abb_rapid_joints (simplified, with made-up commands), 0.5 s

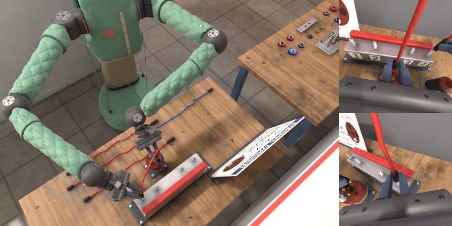R joints 90 40 -87 73 -69 46 -30, 1056 -187 171, 46 63 -63, 81 -58 0, 17. L joints 103 17 -105 93 -131 77 95, 938 -61 160, 77 14 -62, 17 -98 0, 17. Torso joints 534. Base. Camera 1352 -178 1242, -48 20 -85, 39 92 0
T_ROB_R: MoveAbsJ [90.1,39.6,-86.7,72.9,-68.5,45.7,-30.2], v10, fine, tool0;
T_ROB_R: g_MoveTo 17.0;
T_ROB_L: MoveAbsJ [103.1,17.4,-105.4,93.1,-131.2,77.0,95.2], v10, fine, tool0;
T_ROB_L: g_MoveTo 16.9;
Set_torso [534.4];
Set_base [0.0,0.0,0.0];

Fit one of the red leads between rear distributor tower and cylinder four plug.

T_ROB_R: MoveAbsJ [89.9,39.7,-88.0,73.1,-67.9,44.2,-31.0], v30, fine, tool0;
T_ROB_R: g_MoveTo 0.0;
T_ROB_L: MoveAbsJ [102.5,17.4,-105.7,93.2,-131.8,76.9,95.8], v30, fine, tool0;
T_ROB_L: g_MoveTo 0.0;
Set_torso [533.0];
